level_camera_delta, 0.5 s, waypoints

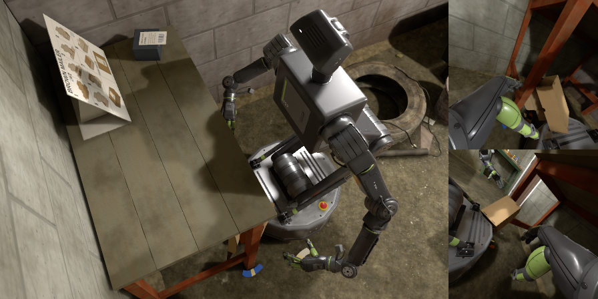R -4 1522 969, -3 93 -37, -7 -37 -93, 70, tips 15 4 124, 24 89 125, 6 89 126, -10 40 66, -21 39 59. L 265 1549 390, -46 51 73, 86 4 51, 96, tips 15 12 123, 21 -106 124, 4 -106 125, -13 -106 121, -28 -104 102. Base. Camera 1995, -2 87 49, 100 2 0

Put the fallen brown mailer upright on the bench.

R500500500500500500499t500500500m500500500r500500500l500500499 L486522527553457482500t500500500i500500500m501500500r500500500l500500500 B500500500
